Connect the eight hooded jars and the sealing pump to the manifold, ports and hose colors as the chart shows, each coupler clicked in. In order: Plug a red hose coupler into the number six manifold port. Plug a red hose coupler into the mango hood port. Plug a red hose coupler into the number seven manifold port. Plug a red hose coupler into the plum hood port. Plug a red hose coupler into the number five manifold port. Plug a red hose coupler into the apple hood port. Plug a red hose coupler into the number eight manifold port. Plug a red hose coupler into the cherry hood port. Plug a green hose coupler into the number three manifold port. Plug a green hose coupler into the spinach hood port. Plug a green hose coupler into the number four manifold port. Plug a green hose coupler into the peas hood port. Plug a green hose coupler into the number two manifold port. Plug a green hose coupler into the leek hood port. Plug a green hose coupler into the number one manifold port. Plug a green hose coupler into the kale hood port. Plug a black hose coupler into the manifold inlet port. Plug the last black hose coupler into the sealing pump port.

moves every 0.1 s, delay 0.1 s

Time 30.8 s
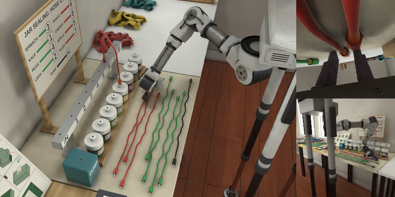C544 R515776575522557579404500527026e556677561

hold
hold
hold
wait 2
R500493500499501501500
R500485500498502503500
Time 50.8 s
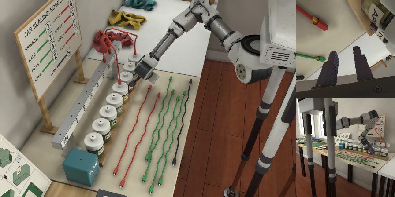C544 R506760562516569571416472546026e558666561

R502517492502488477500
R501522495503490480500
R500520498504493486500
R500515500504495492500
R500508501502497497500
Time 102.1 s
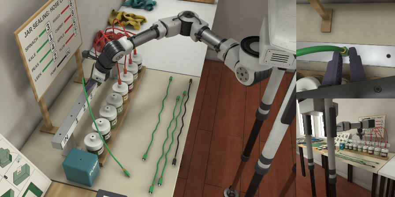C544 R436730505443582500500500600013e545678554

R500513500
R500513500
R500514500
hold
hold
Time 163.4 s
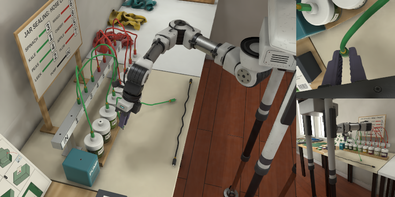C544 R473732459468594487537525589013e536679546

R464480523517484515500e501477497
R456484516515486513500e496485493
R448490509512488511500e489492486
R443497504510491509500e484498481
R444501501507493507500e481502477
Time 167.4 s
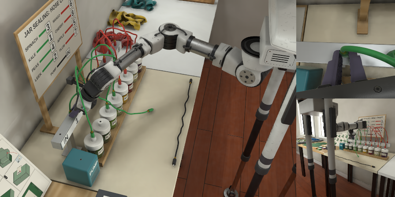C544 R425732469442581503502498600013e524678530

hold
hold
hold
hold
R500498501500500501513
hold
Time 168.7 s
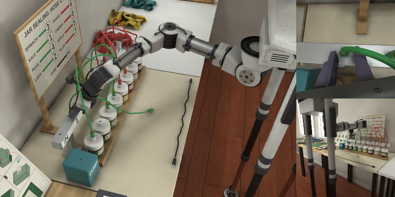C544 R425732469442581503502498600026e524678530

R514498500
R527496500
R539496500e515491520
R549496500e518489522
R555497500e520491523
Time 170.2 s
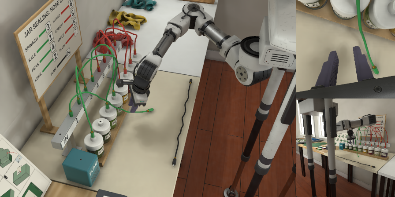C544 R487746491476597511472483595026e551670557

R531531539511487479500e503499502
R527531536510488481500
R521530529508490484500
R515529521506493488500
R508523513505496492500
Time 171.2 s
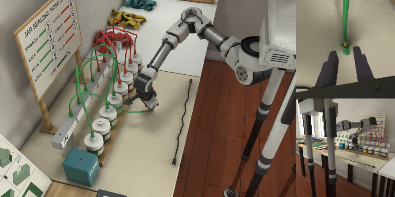C544 R505770515514594531439483578026e551676558

hold
hold
R500502502499503493500
R500505503498505487500e486506491
R501509504498506485500e486510491
R502511505499506485500
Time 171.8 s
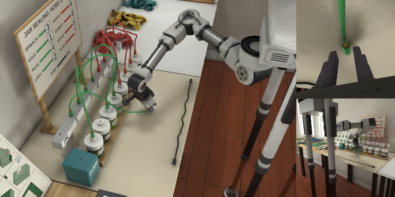C544 R505772516530591527443494582026e547679556

R503510504499504490500
R503507503
R503505502
hold
hold
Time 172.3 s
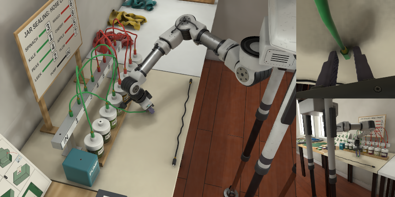C544 R506776517539589525445500584026e545683555

R500500500500500500474
hold
hold
hold
hold
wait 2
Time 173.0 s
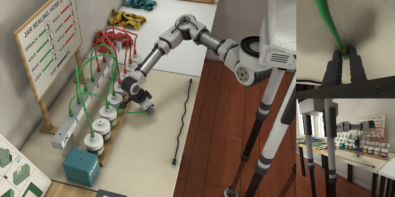C544 R506776517539589525445500584013e545683555

hold
R498494498500500501500
R495486496499501503500
R490477492498504507500
R485471486498506512500e506483503
R479471478497508517500e507481503
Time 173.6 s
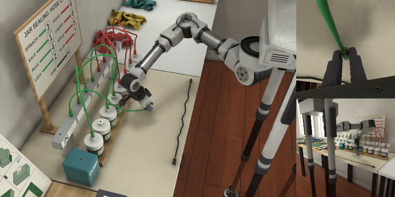C544 R503768515532592522449497586013e548678556

R475473470495510521500e507485503
R472475466494511524500e507488503
R471476465494512526500
R470476464494513527500
R470475464494512527500
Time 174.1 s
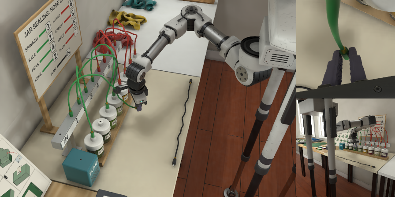C544 R489754498494599512471487595013e550672556

R470475464495512526500
R470474464495512526500e487496490
R471473464494512527500e484498487
R471473466494512527500e482502486
R470478471494512524500e479507483
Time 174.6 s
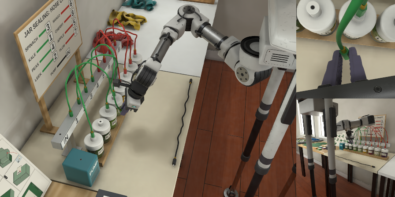C544 R472740478449585509500490599013e542671550

R470484477495510521500e478510480
R469495488497508517500e482513484
R470504497498505512500e488514490
R476507502499503507500
R484506503499502504500
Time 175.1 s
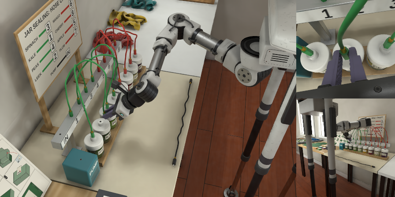C544 R456736470426566514517499598013e533677543

R492504502
hold
hold
hold
R501502500
R501505500
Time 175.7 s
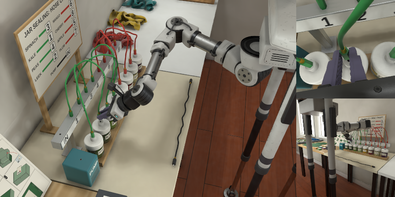C544 R453737471425564514519500598013e533679543

R501509501500499500500
R500511501
R500512500e499504499
R500513500
R500513500
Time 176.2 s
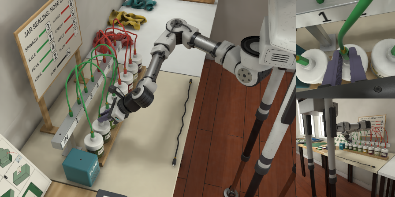C544 R453741471424563514518500598013e533681543

R500514500
hold
R500509500
R500505500
R500501500
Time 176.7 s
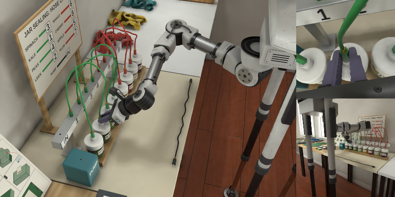C544 R453743471423563514518500598013e533682543

R500500500
hold
hold
R500500500500500500513
hold
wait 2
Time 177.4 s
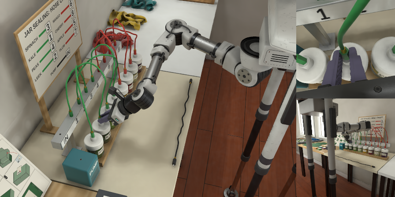C544 R453743471425564514518500598013e533682543

hold
hold
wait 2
R506498499
R514497498
R525497496498501498500e504495504
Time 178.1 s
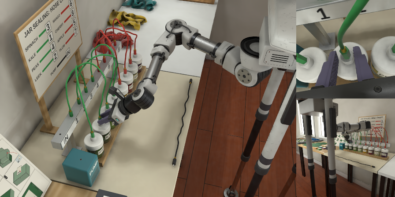C544 R455742471425564514518500598026e534682544

R534497493495503496500e504497503
R537501490491506492500e504505505
R536507489486509489500
R534511489483512486500e505520507
R534514489481513484500e507524507
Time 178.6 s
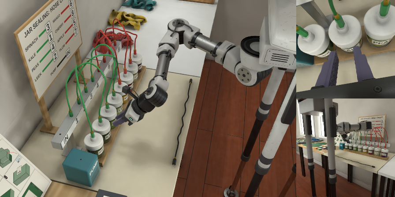C544 R473743466435576509529514595026e536686547

R533514488480513484500e509527507
R533513487480513484500e511529508
R532513487480513484500e513529508
R532513487480512484500
R532512486480512484500
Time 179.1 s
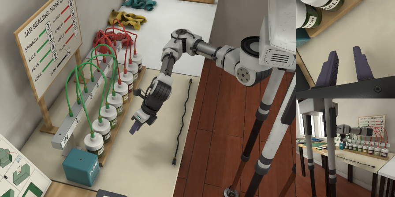C544 R491750459461591490558533574026e543702551

R532512486480513484500
R532511487480513484500e525534506
R532510487480512484500e529534506
R532510486480512484500e533536505
R532510486480513484500e538538503
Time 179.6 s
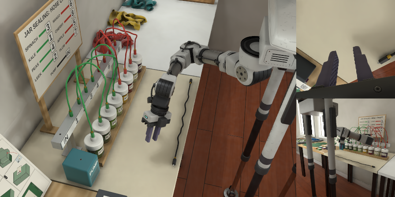C544 R509756451483591462583534544026e558722554

R531510486480513484500e542537501
R530510487480513484500
R529510488481513484500
R527512488481512484500
R520517490482511486500
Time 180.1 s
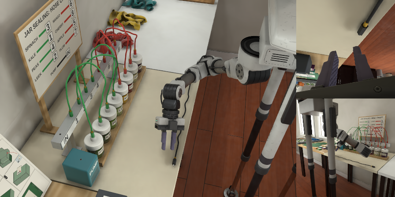C544 R525761444494574433598517511026e584742553

R512521493484510488500
R506519497489507491500
R502515499493504494500
R500509500
hold
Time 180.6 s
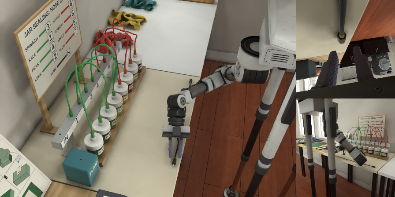C544 R530770441495557418600500495026e599748549

hold
hold
R500505499
R499510499
R499512499500501499500
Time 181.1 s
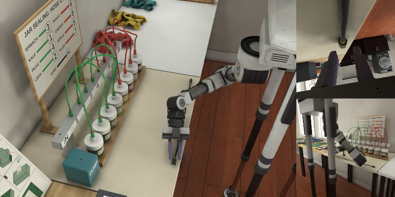C544 R530772440496558418600500495026e599748549

R499511500
R500506500500500500500
hold
hold
R500500500500500500474
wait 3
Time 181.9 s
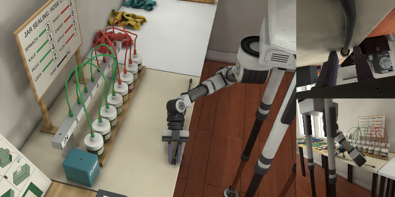C544 R530775440495558418600500494026e600749549

hold
hold
hold
hold
R500494500501500500500
R499486500503499501500
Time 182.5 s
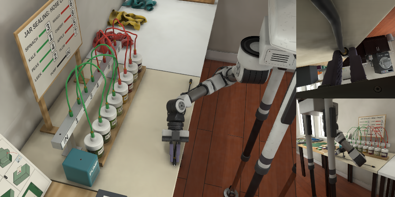C544 R530774441495558419600500494013e599749549

R494477498506497503500
R488471496509495504500
R478472493514493506500e441495492
R468475490517492507500
R461477488519491508500
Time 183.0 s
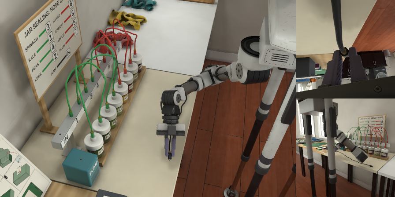C544 R520761438498574433599508506013e573745547

R457478486520490509500
R454477485521490509500e417448475
R451475484522489510500e422438467
R449473484524488511500e432436459
R448473484524488511500e444437452
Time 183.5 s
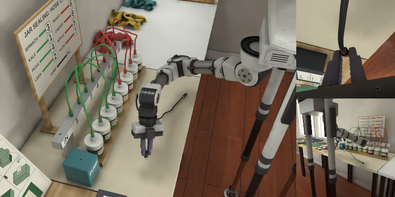C544 R494748431494594468593517532013e530716531

R447472484524488511500e455440447
R447472485524488511500e465444444
R447472485525488511500e474447441
R446472486525489511500
R446473489524489510500
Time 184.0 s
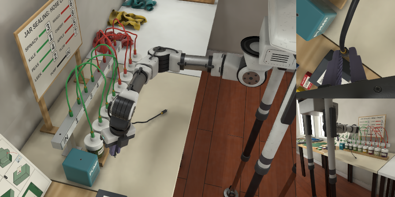C544 R465732422478597510580512559013e512686499

R446477497522489510500e496468451
R447483509520490509500e500475464
R448490524517492507500e501486480
R450496534513494506500e501495495
R452501539509496505500e500499502
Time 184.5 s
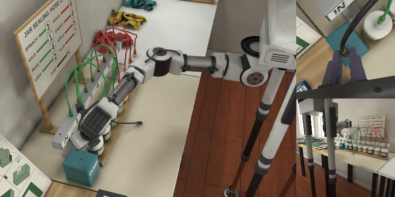C544 R437723428462585536568500573013e511675482

R457506538506497503500e500503504
R463508535504498502500e498508502
R470509529e498512501
R479508521e499508501
R488506513
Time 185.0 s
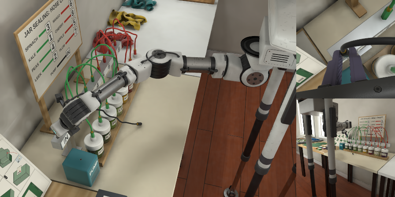C544 R420725443458582539566498575013e511678482

R495503506
hold
hold
hold
hold
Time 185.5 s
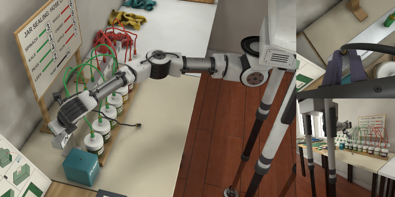C544 R418726445458581540566498575013e511679482

hold
hold
hold
hold
R500503500
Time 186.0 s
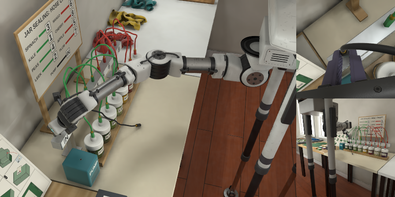C544 R419726445458581540566498575013e511679482

R499506500501499501500
R499509501
R500511501
R500512501
R500513501
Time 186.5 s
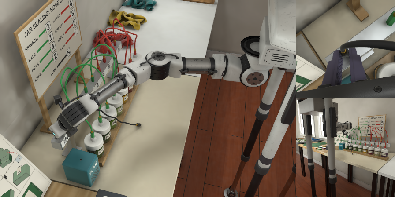C544 R418730445456580540565498576013e510681483

R500514501
R500515501
hold
R500509501
R500504501
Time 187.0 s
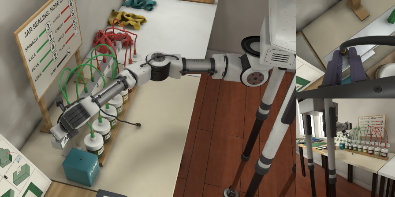C544 R418732445455580540565499576013e510682483

R500499501
R500498501
hold
hold
hold
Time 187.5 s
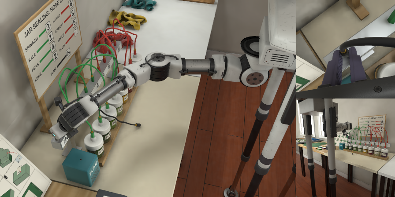C544 R418732445457581540565498576013e510682483

hold
hold
R500498501500500501513
hold
hold
hold
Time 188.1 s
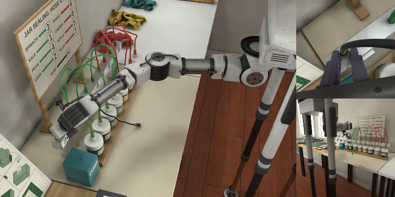C544 R418731445456581539565499576026e510682484

hold
hold
hold
hold
R505499495
R512498489
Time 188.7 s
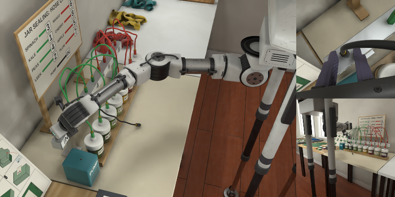C544 R418731445456581540565499576026e510682484

R524496480e499494500
R534495472e500492500
R542496465e500494496
R546498462e500498492
R547499463501500499500e501499490
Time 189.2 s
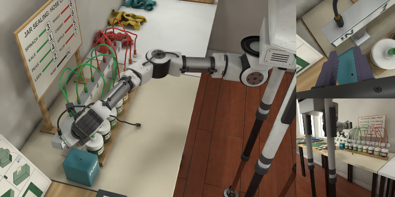C544 R435729431456580539565499576026e511679483

R547501470501499497500e500500490
R543506490502495494500e500499507
R538513512504492491500e501491523
R534520534506489487500e502492537
R532524546507487485500e505491546
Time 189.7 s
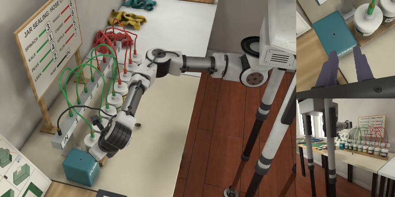C544 R458733425460583539557489581026e511677490

R530525552507486484500e508490548
R530525554507486484500e511492548
R530525554507486484500e513499548
R531526554507486483500e514503544
R531525554507486483500e516504542
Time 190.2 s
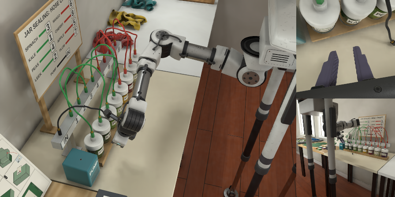C544 R475746454473587541528466590026e517674516

R530525553507486484500e518504541
R528525552507487485500e518502535
R525526549506487485500e518502531
R518528541506489487500e513506522
R510529531505491489500e507509512
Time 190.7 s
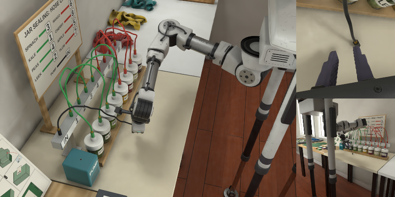C544 R491760481487587547492452587026e527676534

R504523520503493492500
R500515512502496496500
R499508505
hold
R500500500500500500500
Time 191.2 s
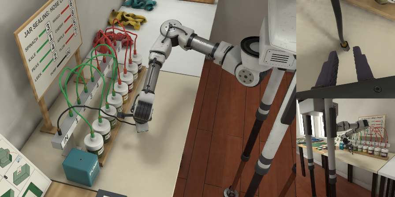C544 R492769489491586550480449584026e527679536

hold
R500500500
R499503501
R499506504500501499500
R499509506
R499511507
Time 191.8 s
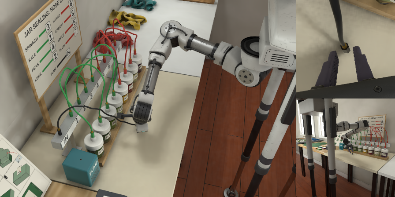C544 R492771491493586550480450584026e528681536

R499510506
R499507504
hold
hold
R500500500500500500474
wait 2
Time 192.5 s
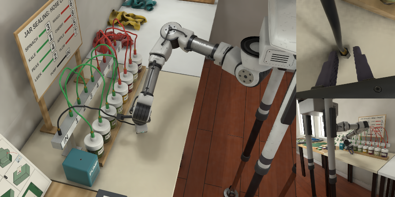C544 R491774492493586550480450584026e528682537

hold
hold
hold
hold
hold
R499494499
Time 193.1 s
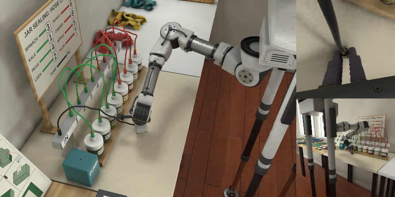C544 R491774492493586550480450584012e528682537

R497486497499500501500e501489500
R494477493498501503500
R490471487497502505500
R483471475494502508500
R477474464492503511500e492491487
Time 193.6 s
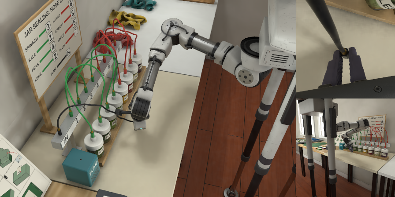C544 R488764488488588547485452586012e528677536

R472477455491503513500e488494482
R469479449490503515500e486501479
R469480447489503515500e486502477
R469480447489504515500e486502475
R468479447489504516500e486501472
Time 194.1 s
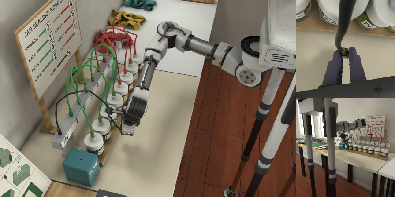C544 R472752462468589532501467594012e520676524

R468479448489503516500e487501471
R468479448489503515500e488502470
R469480449489503515500e489503469
R468485456490503514500e491504472
R468491467491503512500e493505476
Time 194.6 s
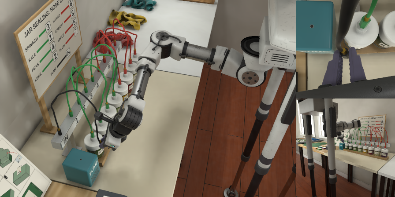C544 R454741434445582518515489598012e514677507

R468499481494502509500
R470506493496501507500
R476509501497500504500
R485508503499500502500
R493504503500500501500
